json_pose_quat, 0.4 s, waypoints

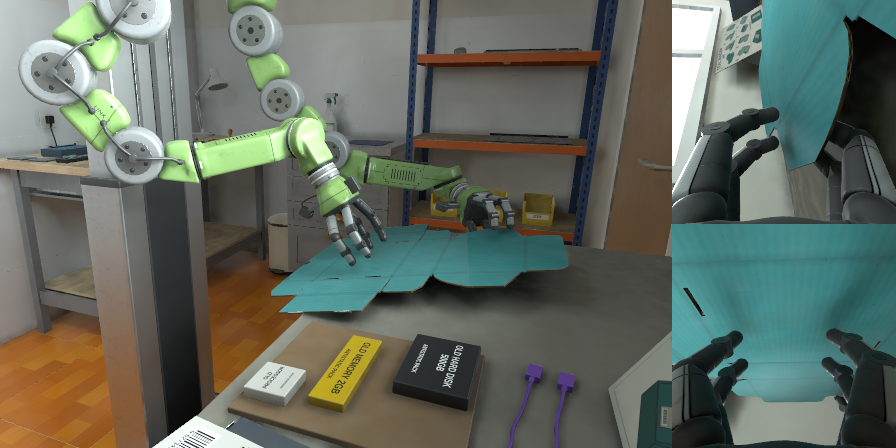R 443 -20 891, 57 0 -82, 0 100 0, 92, tips 19 -53 147, 18 55 147, -18 53 146, -18 -52 147. L 687 132 910, 57 -78 -24, -13 21 -97, 16, tips 18 19 143, 18 -13 141, -18 -13 141, -18 13 141. Base. Camera 715 -885 1189, -35 90 -27, 93 37 1
{"right": {"position": [0.443, -0.020, 0.891], "rotation": [0.297, 0.000, 0.955, -0.003], "gripper": 0.092, "thumb": [0.019, -0.053, 0.147], "index": [0.018, 0.055, 0.147], "middle": [-0.018, 0.053, 0.146], "ring": [-0.018, -0.052, 0.147]}, "left": {"position": [0.687, 0.132, 0.910], "rotation": [0.197, -0.237, 0.752, -0.583], "gripper": 0.016, "thumb": [0.018, 0.019, 0.143], "index": [0.018, -0.013, 0.141], "middle": [-0.018, -0.013, 0.141], "ring": [-0.018, 0.013, 0.141]}, "base": [0.000, 0.000, 0.000]}

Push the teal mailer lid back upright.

{"right": {"position": [0.450, -0.029, 0.879], "rotation": [0.442, 0.000, 0.897, -0.005], "gripper": 0.090, "index": [0.018, 0.053, 0.147], "middle": [-0.018, 0.054, 0.147]}, "left": {"position": [0.687, 0.133, 0.906], "rotation": [0.206, -0.229, 0.751, -0.584], "gripper": 0.035, "thumb": [0.018, 0.026, 0.147], "index": [0.018, -0.025, 0.147], "middle": [-0.018, -0.027, 0.147], "ring": [-0.018, 0.029, 0.148]}}
